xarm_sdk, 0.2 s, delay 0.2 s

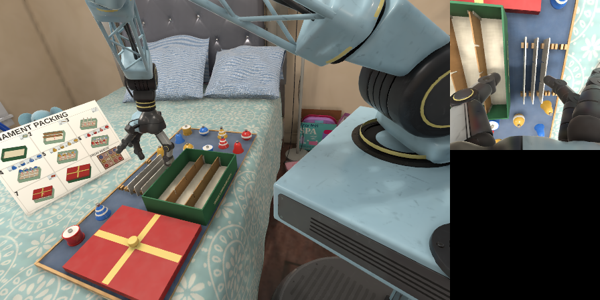R 718 194 130, 2 18 -98, 92 38 9, 88, tips 0 -62 176, 30 125 157, 0 49 178, -30 125 157. Base. Camera 9 462 570, 64 -55 -54, -70 -70 -12
arm.set_servo_cartesian([718.3, 193.6, 130.0, 174.9, -9.0, 113.1])
arm.set_gripper_position(492)
arm.move_thumb(0.0, -62.3, 176.2)
arm.move_index(30.3, 124.8, 156.9)
arm.move_middle(0.0, 49.1, 178.3)
arm.move_ring(-30.3, 124.8, 156.5)
base.move(0.0, 0.0, 0.0)

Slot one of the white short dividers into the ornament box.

arm.set_servo_cartesian([734.3, 201.2, 128.6, 175.3, -9.5, 113.4])
arm.set_gripper_position(320)
arm.move_thumb(0.0, -48.4, 176.2)
arm.move_index(30.3, 124.3, 156.9)
arm.move_middle(0.0, 30.5, 178.3)
arm.move_ring(-30.3, 124.9, 156.4)
